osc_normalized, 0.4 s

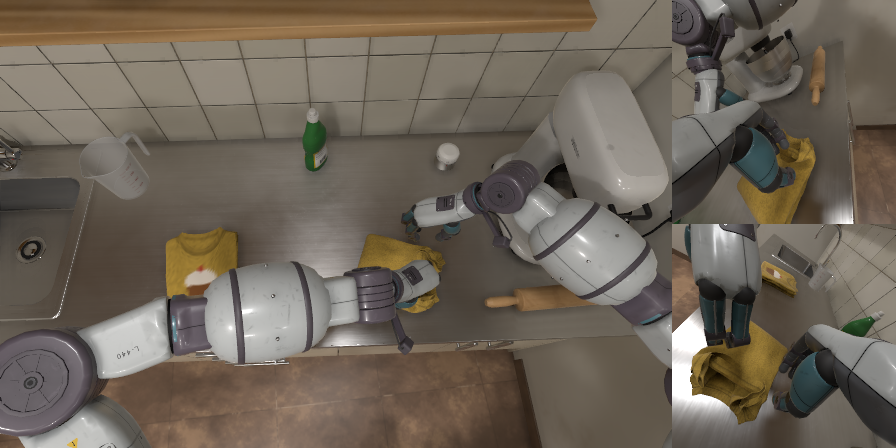R 810 -3 107, -1 -8 -100, 7 99 -8, 34, tips 21 31 153, 30 86 154, 6 85 154. L 657 34 112, 0 -2 -100, -71 71 -2, 34, tips 21 -31 153, 30 -85 154, 6 -85 154. Camera 440 171 941, 40 6 -91, 14 -99 0

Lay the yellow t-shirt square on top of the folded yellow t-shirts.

[0.033, 0.091, 0.003, -0.014, 0.000, 0.000, 0.42, 0.000, 0.000, 0.000, 0.000, 0.000, 0.000, 0.000, 0.000, 0.000, -0.015, 0.120, 0.011, 0.019, 0.009, 0.395, 0.43, 0.000, 0.000, 0.000, 0.000, 0.000, 0.000, 0.000, 0.000, 0.000]
